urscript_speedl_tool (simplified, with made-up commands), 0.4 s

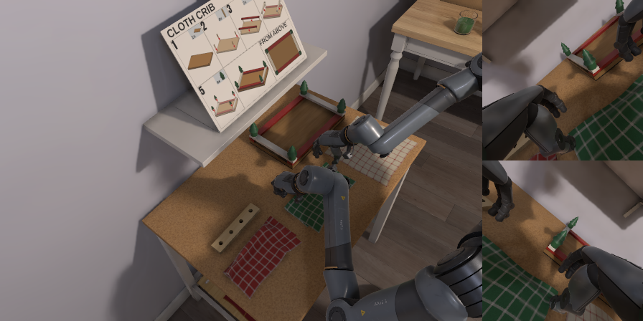R 210 990 802, 0 100 0, -76 0 66, 46, tips 17 16 124, 26 78 124, 6 78 124, -13 40 66. L 68 991 656, 1 100 0, 71 -1 -71, 47, tips 17 -15 123, 26 -78 124, 6 -78 125, -13 -40 66. Base. Camera 1058, -7 77 63, 100 9 0

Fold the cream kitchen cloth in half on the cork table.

right: speedl(in_tool([-0.001, 0.001, -0.007, 0.00, 0.00, 0.00]), a=5)
right: rq_move(134)
right: set_thumb([0.000, 0.000, 0.000])
right: set_index([0.000, 0.000, 0.000])
right: set_middle([0.000, 0.000, 0.000])
right: set_ring([0.000, 0.000, 0.000])
left: speedl(in_tool([0.000, -0.001, -0.008, 0.00, 0.00, 0.00]), a=5)
left: rq_move(131)
left: set_thumb([0.000, 0.000, 0.000])
left: set_index([0.000, 0.000, 0.000])
left: set_middle([0.000, 0.000, 0.000])
left: set_ring([0.000, 0.000, 0.000])
set_base([0.000, 0.000, 0.000])
